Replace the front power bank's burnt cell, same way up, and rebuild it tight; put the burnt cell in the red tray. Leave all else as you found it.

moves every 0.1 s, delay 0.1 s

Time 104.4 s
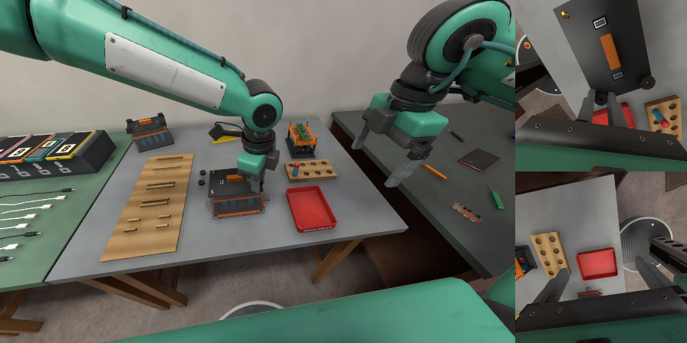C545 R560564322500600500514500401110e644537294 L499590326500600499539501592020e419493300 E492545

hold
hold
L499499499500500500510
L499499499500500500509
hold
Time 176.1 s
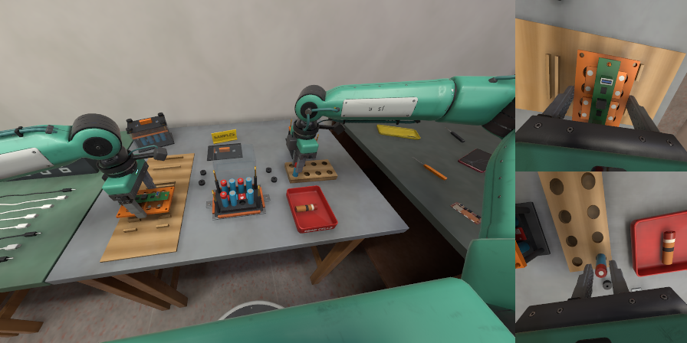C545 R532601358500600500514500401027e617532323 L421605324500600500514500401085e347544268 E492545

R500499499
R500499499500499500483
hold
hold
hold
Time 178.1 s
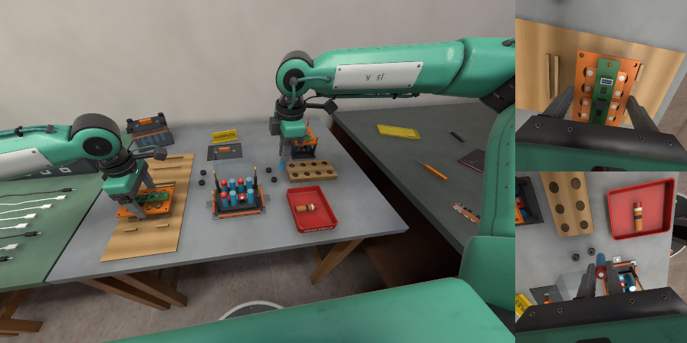C545 R516580347500600500514500401017e606520325 L421604324500600500514500401085e347544268 E492545

R466467475e469476501
R466467475e468478501
R466468476e467479500
R469478478e470484500
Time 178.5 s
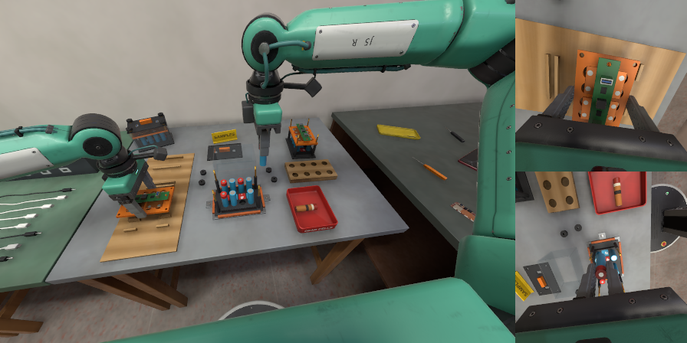C545 R502567338500600500514500401017e593509325 L421604324500600500514500401085e347544268 E492545

R474490481e474490501
R482510486
R491529492
R498543496
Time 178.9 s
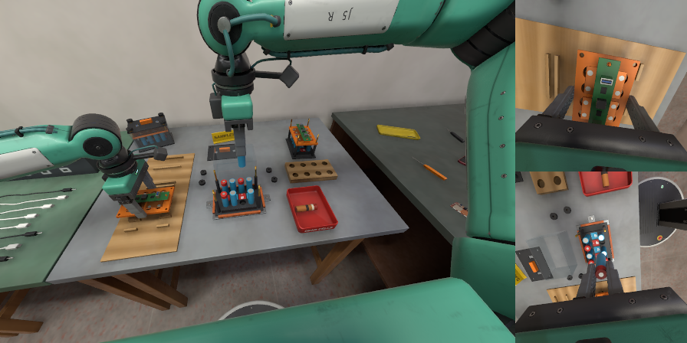C545 R489560329500600500514500401017e582504326 L421605324500600500514500401085e347544268 E492545

R500545498e495517512
R501537499e495514509
R501524499e497511507
R501512499e498507504
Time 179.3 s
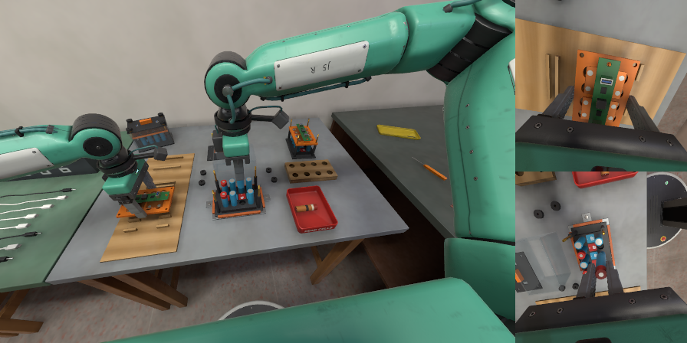C545 R487579328500600500514500401017e579510330 L421605324500600500514500401085e347544268 E492545

hold
hold
hold
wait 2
R502499499
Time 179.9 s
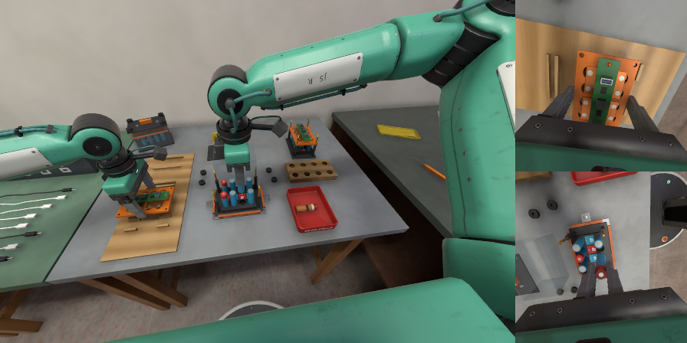C545 R487583328500600500514500401017e579512331 L421604324500600500514500401085e347544268 E492545

hold
hold
hold
R501508500
R501518500
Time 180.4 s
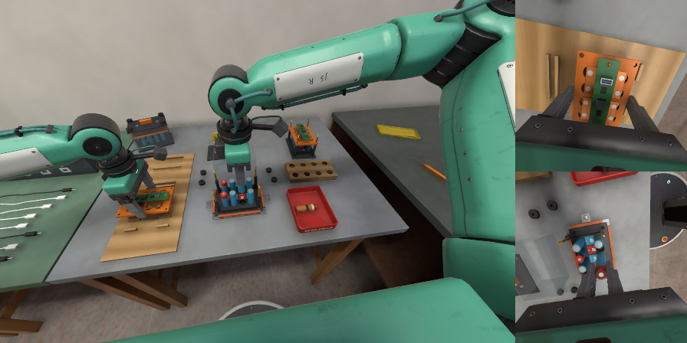C545 R488583328500600500514500401017e579512331 L421604324500600500514500401085e347544268 E492545

R501525499
R501526499
R501521499
R501515499500499500500
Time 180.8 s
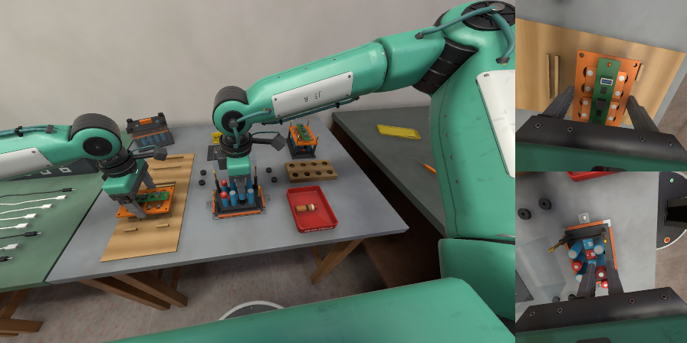C545 R488592328500600500514500401017e578516334 L421604324500600500514500401085e347544268 E492545

R501512498
R501510499e498505503
R501508499e498503502
R501507499e499503502
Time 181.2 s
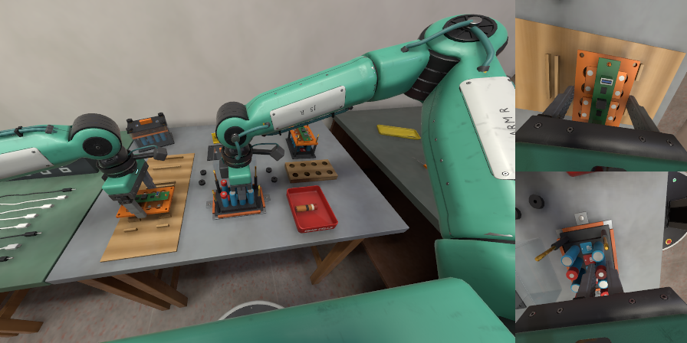C545 R488599328500600500514500401017e577519335 L421604324500600500514500401085e347544268 E492545

R501504499e500504502
Re500502501
hold
hold
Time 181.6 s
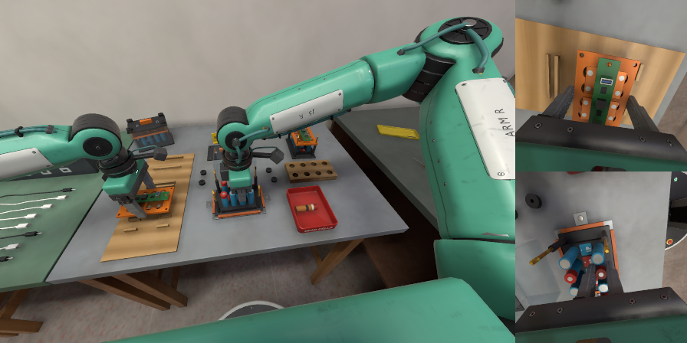C545 R487601328500600500514500401017e576520336 L421605324500600500514500401085e347544268 E492545

R501501499500500500511
hold
hold
hold
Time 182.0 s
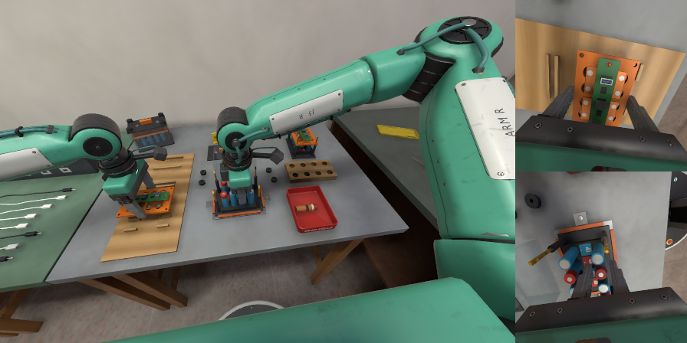C545 R487602328500600500514500401028e576520336 L421605324500600500514500401085e347544268 E492545

hold
hold
R502494500 L501493499
R501485500 L501484499
R501471499 L503472499
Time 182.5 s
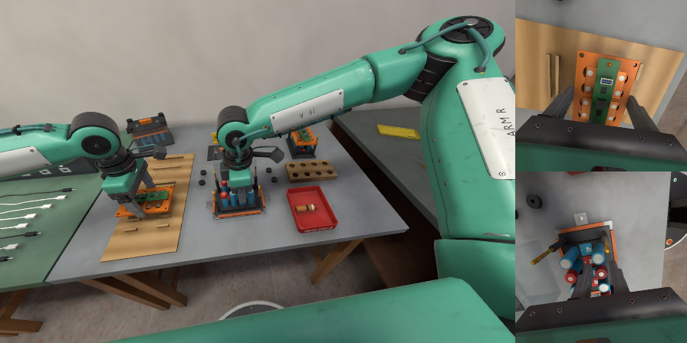C545 R488601328500600500514500401028e576519335 L421604324500600500514500401085e347544268 E492545

R502457499 L507460499e506482504
R508452500 L518459501e511478513
R518453501 L532467504e518479525
R531462503 L543480506e525481534
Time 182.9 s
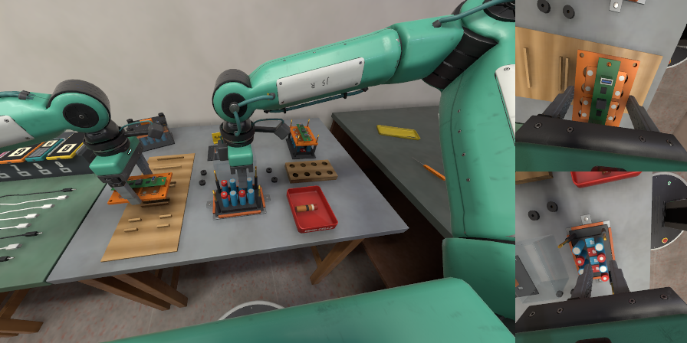C545 R490582329500600500514500401028e581513332 L426588325500600500514500401085e350537270 E492545

R544475504 L550490507e530482538
R550485504500500500503 L553495506
R553489504e550507480 L554497506
R553491504e549509478 L553497506
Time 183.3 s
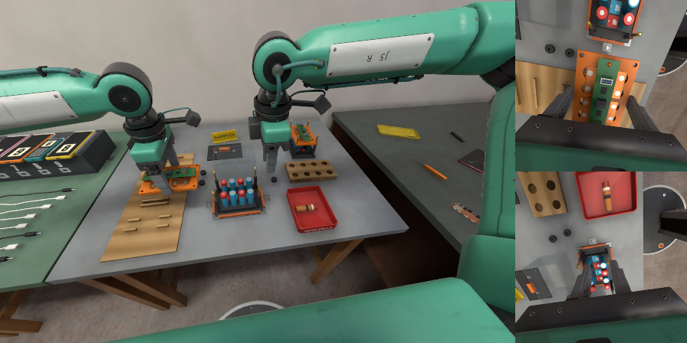C545 R508572330499600500515500401031e598511324 L447584328499600499514500401085e362529286 E492545

R553490504e548513476 L552497506
R552490504e545516475 L552497506
R552490505e542516473 L552497506500501499500
R552490505 L548497505
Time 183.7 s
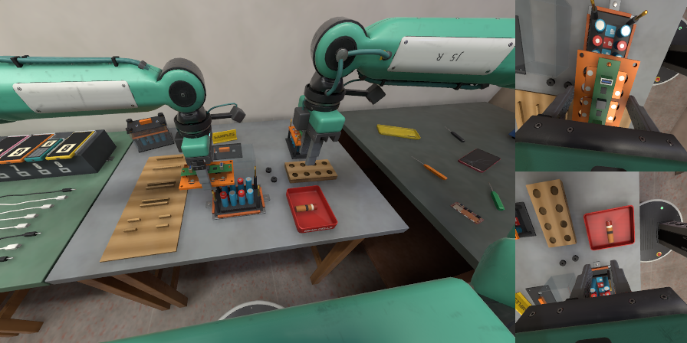C545 R528569332499600500515500401031e620516313 L467583331499600499514499401085e379524301 E492545

R552490504 L542498504
R548491504 L529502503
R541492503 L514507501e514502508
R527497502 L504508500e505501503
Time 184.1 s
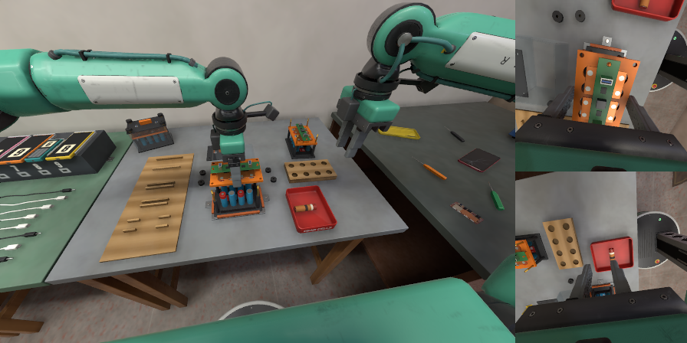C545 R553565335499600500515500401031e636525300 L485584333500600499514499401085e394523310 E492545

R513505501 Le502501501
R504508500
hold
hold
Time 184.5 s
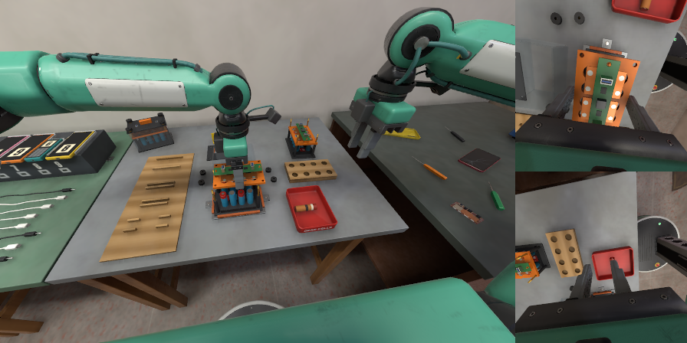C545 R559566336499600500515500401031e641530296 L486585333500600499514499401085e396523311 E492545

R499499498
hold
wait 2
R498499499 L498500498
R497499499 L497500498
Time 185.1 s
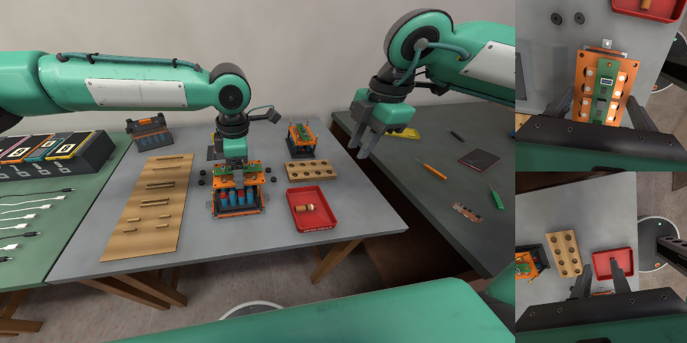C545 R559566336500600500515500401031e641530296 L486585333500600499514499401085e396523311 E492545

hold
hold
hold
L495499498
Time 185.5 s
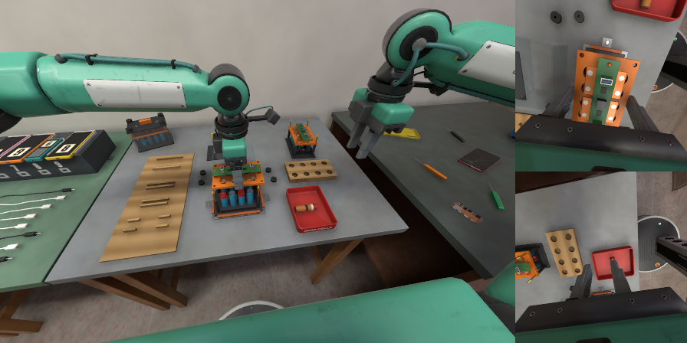C545 R559566336500600500515500401031e641530296 L486586333500600499514499401085e396523311 E492545

L492501498
L493504498
L497506498
L499506499
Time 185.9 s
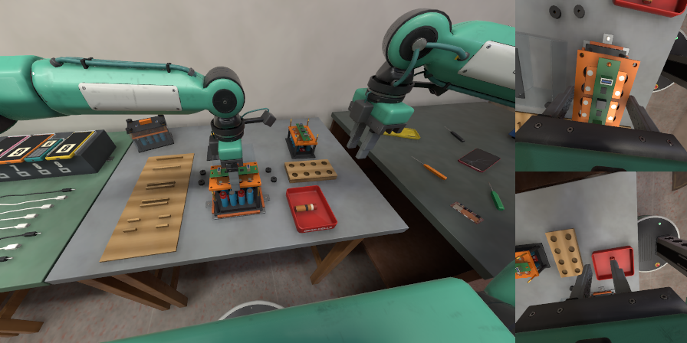C545 R559566336500600500515500401031e641530296 L483587333500600499514499401085e394524310 E492545

L500506499
hold
hold
hold
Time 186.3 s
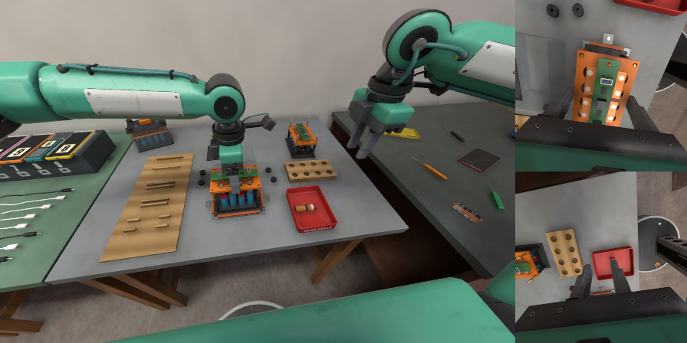C545 R559566336500600500514500401031e641530296 L484589333500600499514499401085e394525311 E492545

L499506499
L499513499
L499517499
L499517499
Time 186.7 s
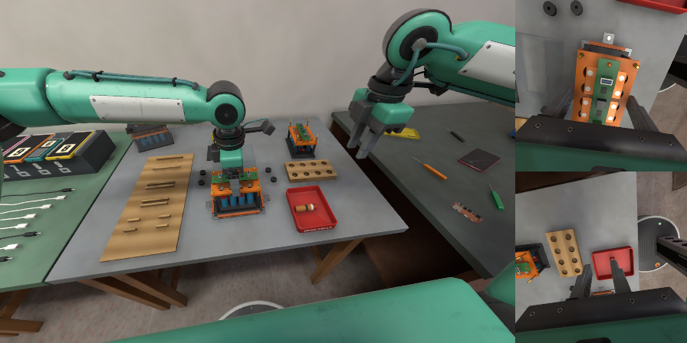C545 R559566336500600500515500401031e641530296 L483593333500600499514499401085e394527311 E492545

L499513498
L499508498e502503502
L500503499e501500501
L500501499e501500501
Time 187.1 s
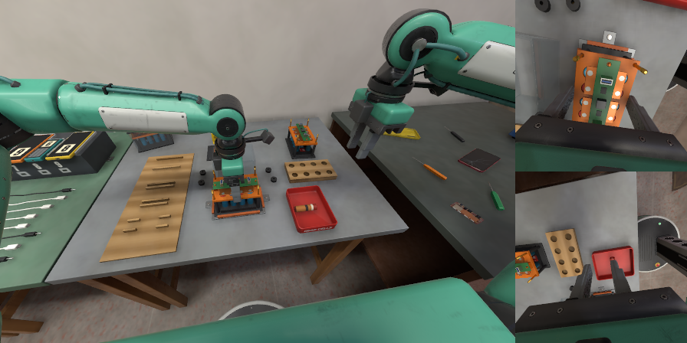C545 R559567336500600500515500401031e641530296 L483599333500600499514499401085e394530312 E492545

hold
L499500499
L499501499501500500519
hold
